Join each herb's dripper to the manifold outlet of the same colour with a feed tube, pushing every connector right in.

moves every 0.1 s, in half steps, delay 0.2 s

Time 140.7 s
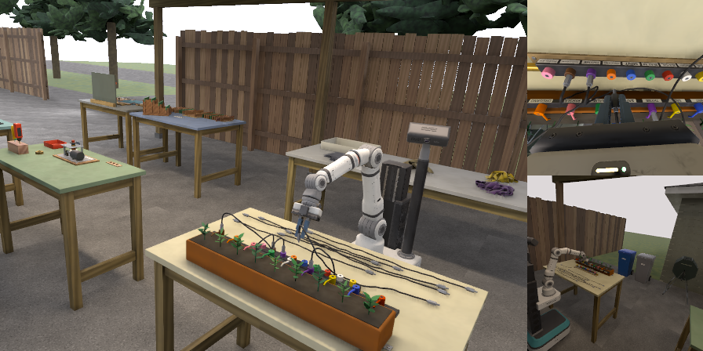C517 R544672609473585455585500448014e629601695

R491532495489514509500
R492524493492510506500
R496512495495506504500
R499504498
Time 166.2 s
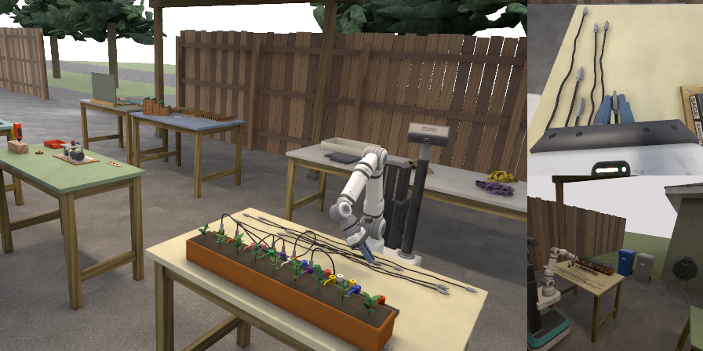C517 R619687603556577470453500412014e633602689

R467440506509470528500
R456446509509470528500
R443452509508470529500
R434460506506472531500
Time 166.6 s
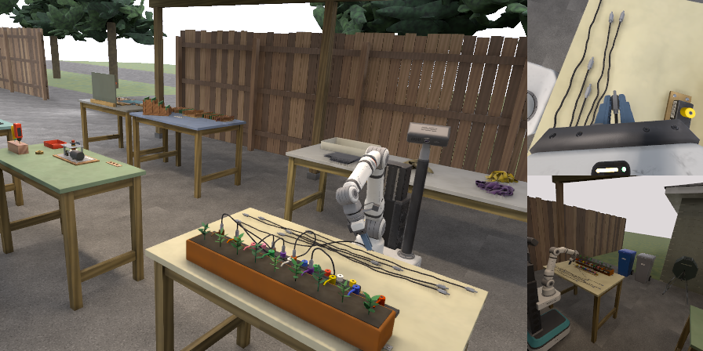C517 R614674604545588487472500404014e635601689

R427462507504472530500
R422464508504472530500
R421466506502470529500
R420468505501470530500
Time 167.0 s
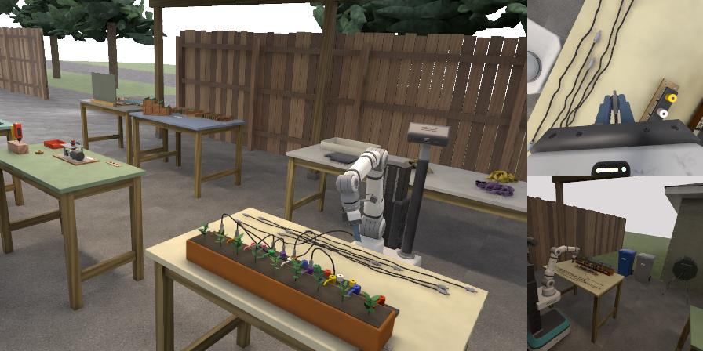C517 R600665606528596497492500400014e634603686

R420468505498470530500
R420470505496472531500
R418472503494472531500
R417474502494470531500
